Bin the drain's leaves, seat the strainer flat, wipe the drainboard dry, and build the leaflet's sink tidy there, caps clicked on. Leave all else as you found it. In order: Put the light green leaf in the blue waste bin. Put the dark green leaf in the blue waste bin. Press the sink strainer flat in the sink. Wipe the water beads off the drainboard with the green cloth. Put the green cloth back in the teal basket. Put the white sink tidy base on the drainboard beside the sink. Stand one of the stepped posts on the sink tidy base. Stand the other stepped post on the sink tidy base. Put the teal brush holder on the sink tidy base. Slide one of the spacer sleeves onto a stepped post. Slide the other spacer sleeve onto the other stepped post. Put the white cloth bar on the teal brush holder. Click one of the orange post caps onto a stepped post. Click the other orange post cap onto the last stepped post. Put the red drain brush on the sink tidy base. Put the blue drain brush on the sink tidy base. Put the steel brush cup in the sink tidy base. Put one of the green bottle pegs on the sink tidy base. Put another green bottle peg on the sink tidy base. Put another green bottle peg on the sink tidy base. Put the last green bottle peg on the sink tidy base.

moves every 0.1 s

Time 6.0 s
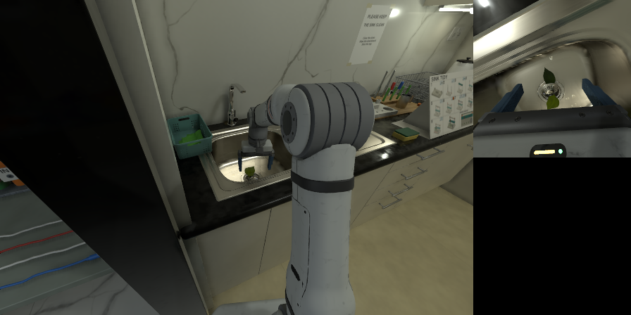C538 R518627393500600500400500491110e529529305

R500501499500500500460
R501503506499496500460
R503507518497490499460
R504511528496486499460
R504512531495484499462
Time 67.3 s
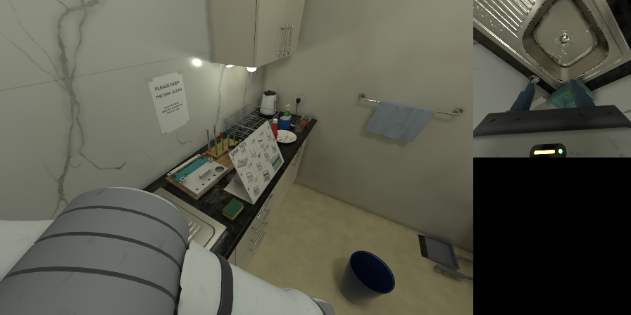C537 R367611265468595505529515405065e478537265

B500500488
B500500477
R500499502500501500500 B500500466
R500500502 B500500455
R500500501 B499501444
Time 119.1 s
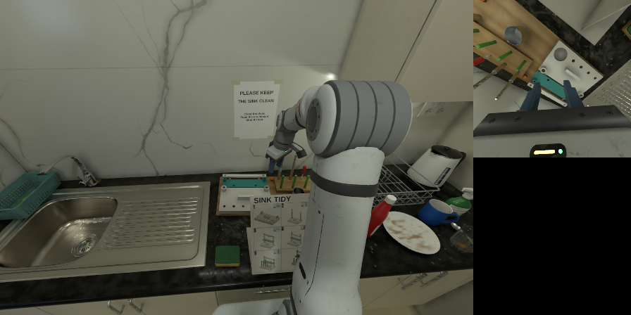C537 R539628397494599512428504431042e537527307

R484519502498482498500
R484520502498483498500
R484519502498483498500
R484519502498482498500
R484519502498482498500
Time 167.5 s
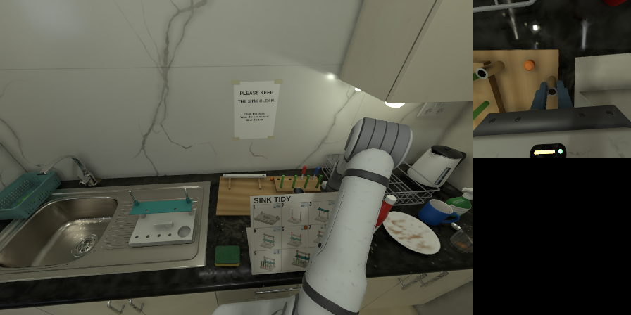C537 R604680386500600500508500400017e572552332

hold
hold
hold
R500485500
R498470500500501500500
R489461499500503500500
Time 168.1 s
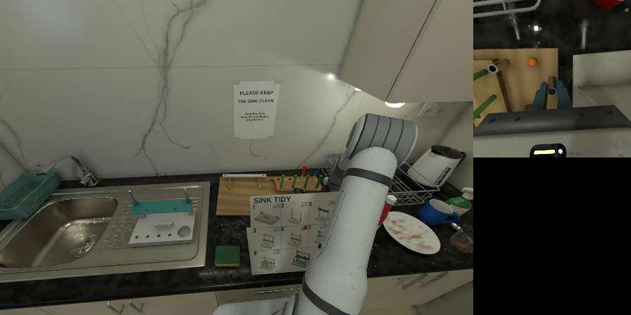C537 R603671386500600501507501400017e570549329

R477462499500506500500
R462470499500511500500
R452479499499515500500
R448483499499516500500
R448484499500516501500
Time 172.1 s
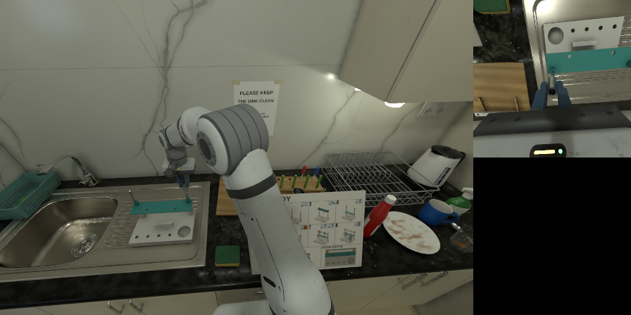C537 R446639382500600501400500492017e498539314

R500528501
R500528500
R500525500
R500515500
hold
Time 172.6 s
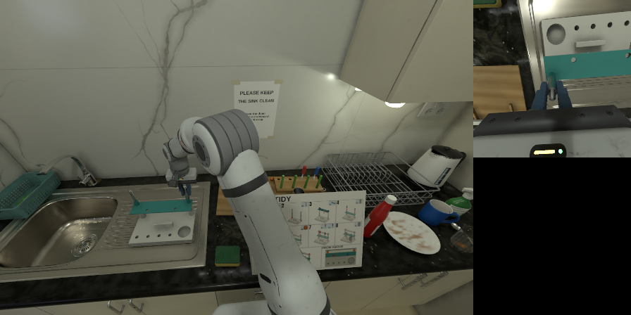C537 R446650382500600502400500492017e495543318

hold
hold
R500501500499500500512
hold
R500500500
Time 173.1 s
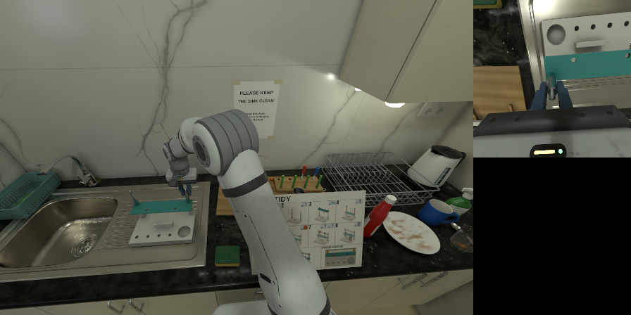C537 R446650382500600501400500492023e495543318

hold
hold
hold
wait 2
R501484500
R502467500500500500507
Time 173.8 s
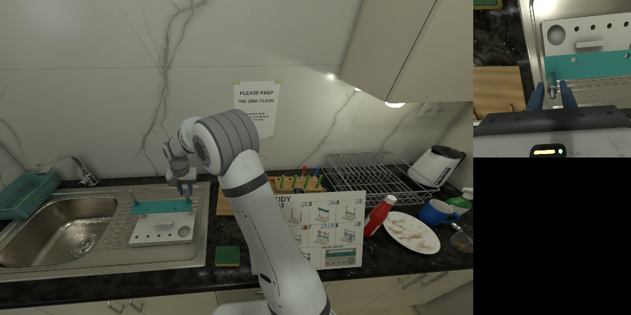C537 R446648382500600501400500492029e495542317

R511457501
R523460503
R538478507
R550497509501501500500
R555508510
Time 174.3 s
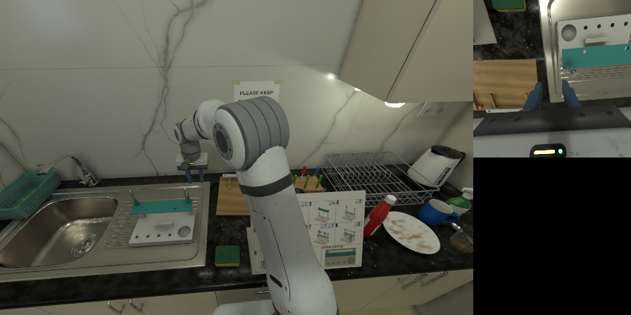C537 R461634385499600501400499493036e506534312

R556510510
R555511510500501499500
R555512510
R555512510501501499500
R555511510
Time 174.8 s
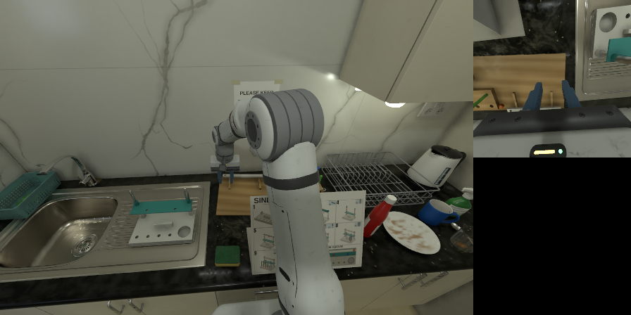C537 R491640390499600502400500494036e518532314

R555511510
R555511510500501500500
R555511510
R555511510501501499500
R555511510
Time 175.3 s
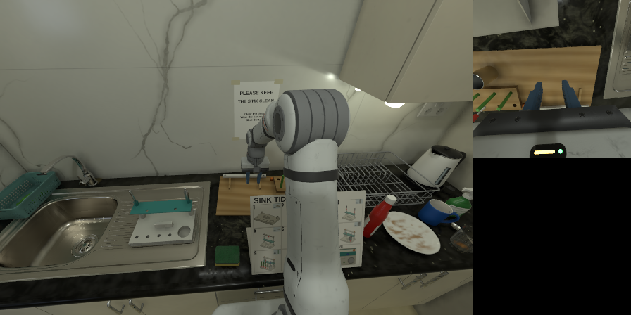C537 R521646396499600503400499495036e529533318

R555512510501501499500
R555512510
R555511510
R555511510501501500500
R555511510
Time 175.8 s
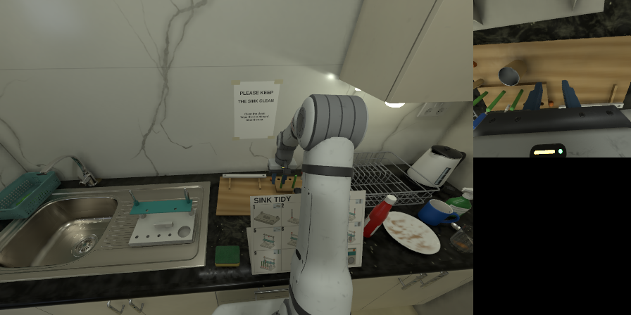C537 R550652402499600504400499497036e542538325

R555511510
R555511510500501499500
R555511510501501499500
R555511510
R555511510
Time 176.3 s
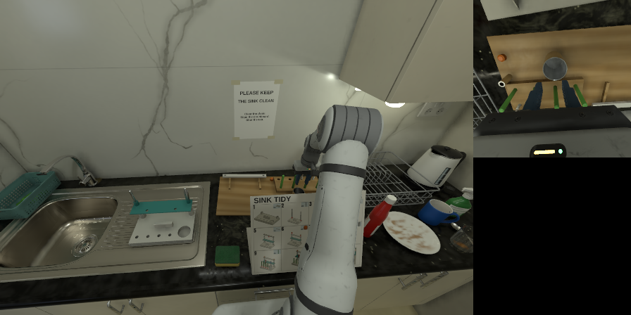C537 R580658407499600505400499498036e556546332

R555512510500501499500
R555513510501501499500
R552513509501501500500
R543513508
R531512506
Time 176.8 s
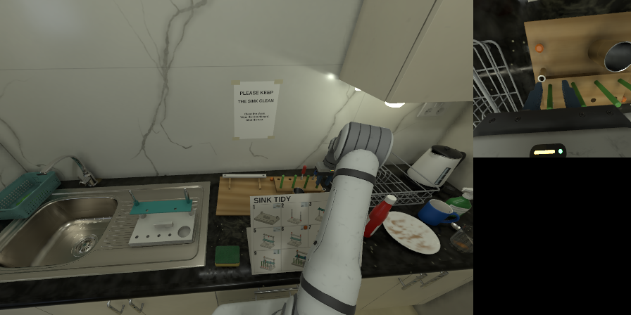C537 R608665412499600505400499499036e571559338

R516507503
hold
hold
hold
R500509499
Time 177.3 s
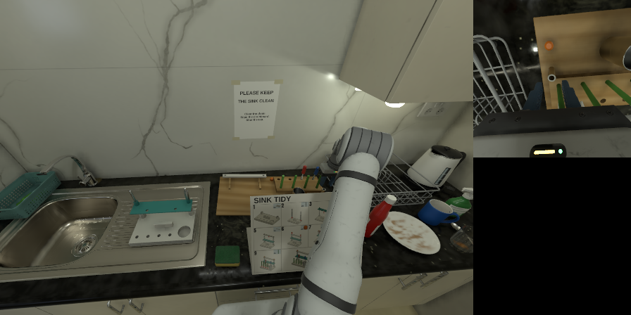C537 R612667413499600505400500499036e574561339

R500518498
R500522498
R500521500
R500519500
R500515500
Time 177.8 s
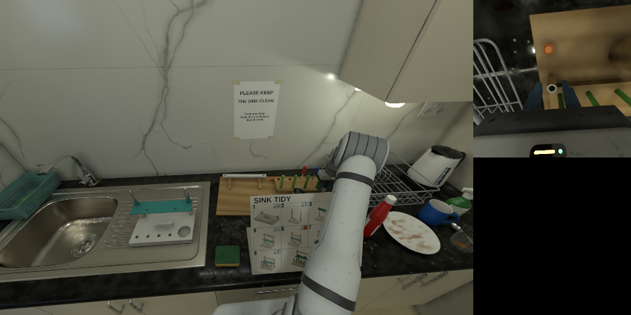C537 R612678413499600505400500499036e575566342

R500508500
hold
hold
R500499499500500500464
hold
R500500500
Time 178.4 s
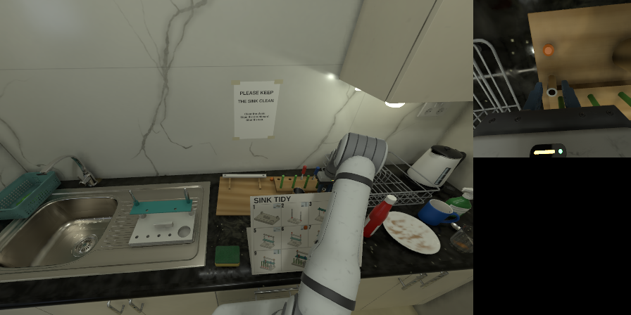C537 R612680413500600505400500499030e576567343

hold
hold
hold
hold
hold
R500485500
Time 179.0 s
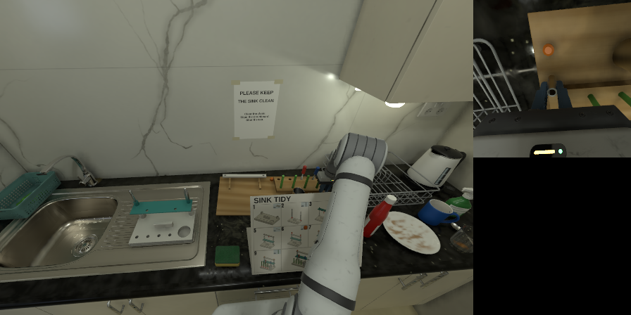C537 R612679413499600505400500499016e575567343

R500468499
R497454499
R492450498
R479455497
R465464494
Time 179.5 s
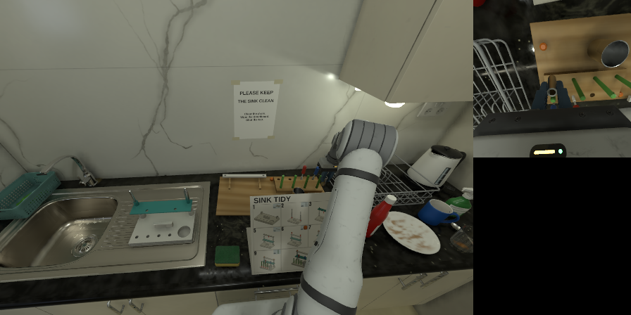C537 R605656412500600506400500499016e570555336

R454476493
R449485493500499500500
R447490492
R446491492
R446491492
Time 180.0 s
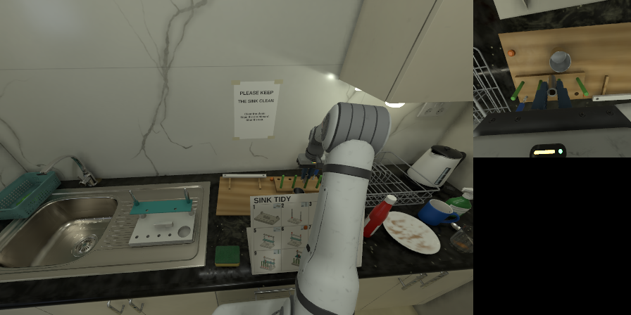C537 R578649407500600506400500498016e555543329

R447491492
R447490492
R447490492500499500500
R447490491
R447491492500499501500
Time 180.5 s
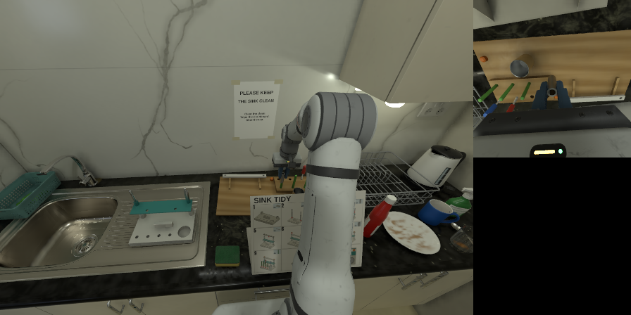C537 R549644403501600506400501497016e542535322

R446491492
R446491492
R447490492
R447490492
R447491492500499500500
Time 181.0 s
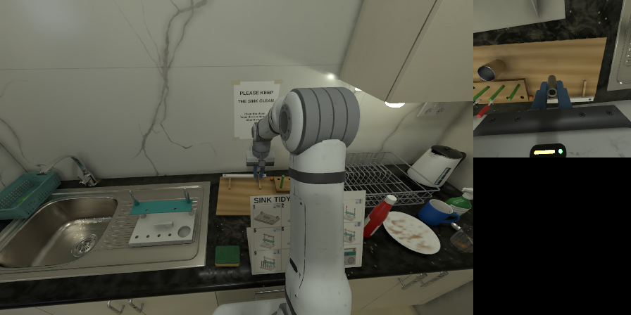C537 R520639398500600506400501497016e530532316

R447491492
R447490492500499501500
R447490492
R446491492
R446491492
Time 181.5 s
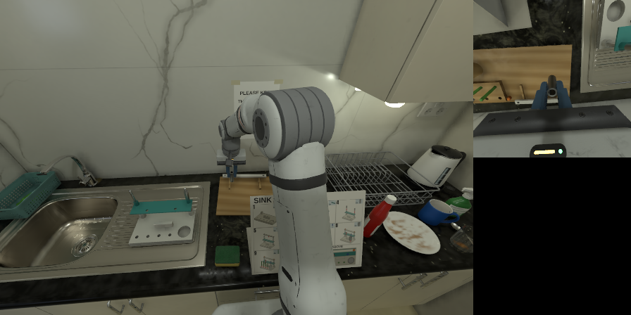C537 R491634394500600506400501496016e520531313

R447491491499499500500
R447490492
R447491492500499501500
R447491492
R447490492
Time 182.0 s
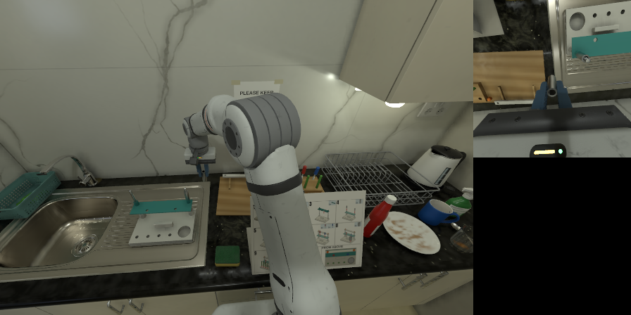C537 R463629389500600506400500494016e508534312

R446491492
R446491492500499500500
R447491492
R447490492
R447491492
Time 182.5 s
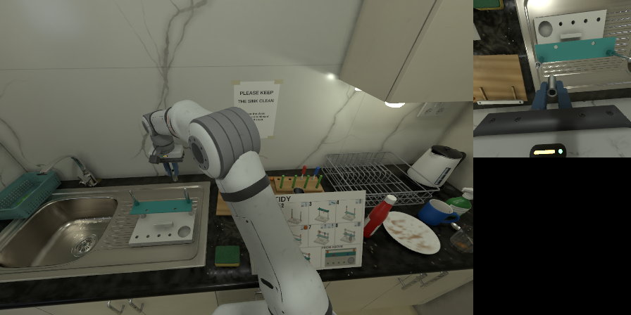C537 R434624385501600506400501494016e494540313

R447491492
R447491492500499501500
R447491492
R447492492
R447498492
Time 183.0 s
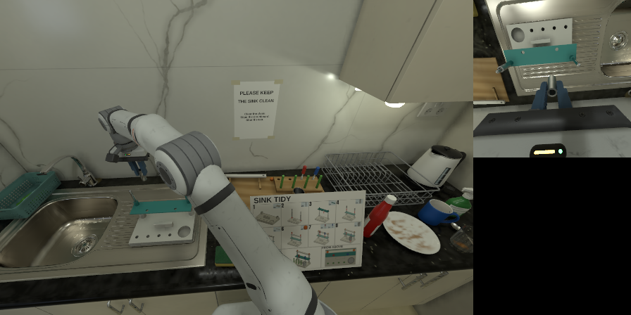C537 R405619380500600506400500493016e478553316

R450506493
R461513495
R475517496
R489511498
R497503499
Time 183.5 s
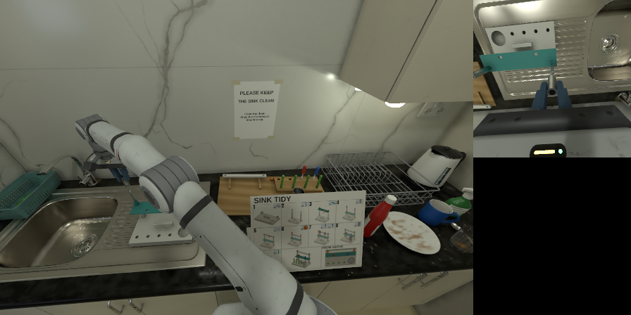C537 R390625378500600506400500493016e465569318

hold
R500500500500499500500
hold
hold
R500510500
R500520500
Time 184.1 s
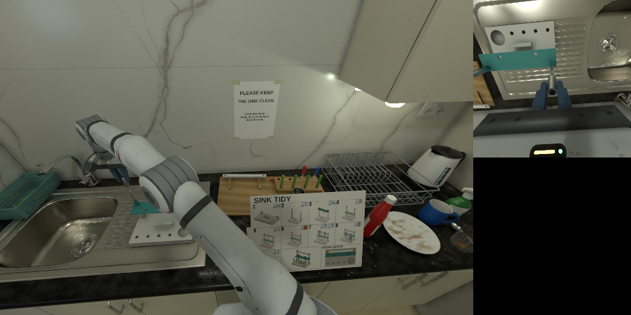C537 R390627378500600506400500492016e465569318

R499520500
R500515500501500500500
R501516499
R500521499
R499526500
